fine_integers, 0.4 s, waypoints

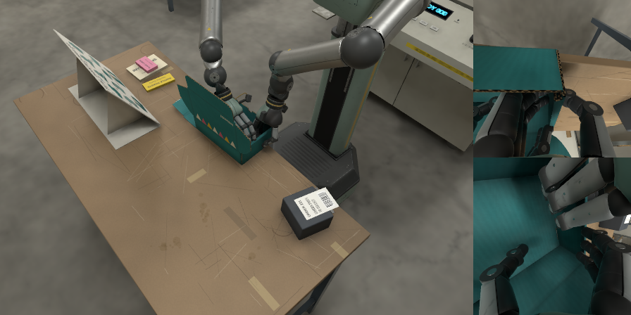R 584 67 55, 3 61 -79, 4 79 61, 86, tips 0 -49 145, 23 54 146, 0 55 146, -23 48 146. L 526 118 38, 37 10 -92, -9 99 7, 6, tips 0 13 144, 23 -11 146, 0 -10 145, -23 -9 147. Base. Camera 1144 722 1053, -39 -47 -79, -78 63 1
58427,6686,5514,701,29616,10117,8648,0,-4935,14497,2303,5413,14613,0,5484,14608,-2303,4789,14647,52556,11824,3754,-1005,27526,1166,583,0,1331,14437,2303,-1104,14609,0,-1022,14528,-2303,-933,14707,0,0,0

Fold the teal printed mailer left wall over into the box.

58363,5821,4152,1034,29866,9298,6932,0,-5018,14457,2303,2379,14523,0,2034,14299,-2303,4814,14679,52599,11823,3826,-1020,27524,1199,25,0,422,14129,2303,-706,14508,0,-522,14347,-2303,-141,14428,-38,-29,-4
